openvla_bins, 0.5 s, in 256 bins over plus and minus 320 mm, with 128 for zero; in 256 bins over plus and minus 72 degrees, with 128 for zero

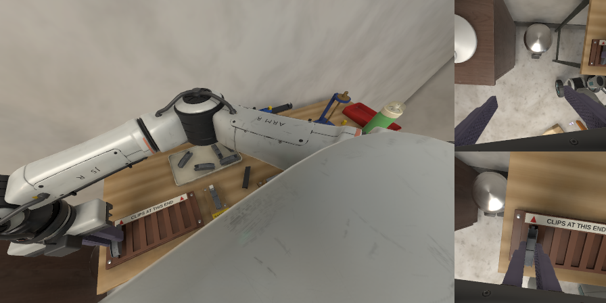R -299 227 397, 1 61 79, 91 -32 24, 17. L -549 234 55, 0 61 79, 82 -45 35, 128. Base. Head -35 52. Camera 1312, 0 -61 -79

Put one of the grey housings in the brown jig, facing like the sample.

129 134 135 127 129 129 0 128 128 128 128 128 128 255 128 128 128 128 128
